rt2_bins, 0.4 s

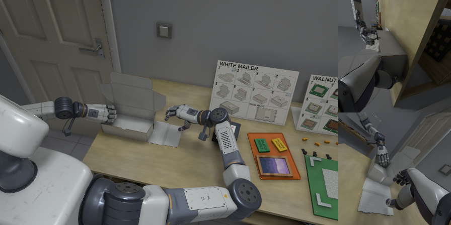R 561 -238 77, 13 50 -86, 22 83 51, 59, tips 15 10 124, 21 84 126, 4 84 125, -12 84 122, -27 86 109. L 572 80 24, 72 -8 -69, 8 100 -3, 3, tips 15 -45 122, 22 -63 125, 4 -63 125, -12 -63 121, -28 -64 109. Base. Camera -140 -375 894, 67 15 -72, 24 -97 2

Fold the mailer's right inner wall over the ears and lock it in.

0 131 115 119 132 127 119 95 128 128 128 128 128 128 128 128 128 128 128 128 128 128 128 128 128 128 128 128 128 255 128 128 128 128 128 128 128 128 128 128 128 128 128 128 128 128 128 128
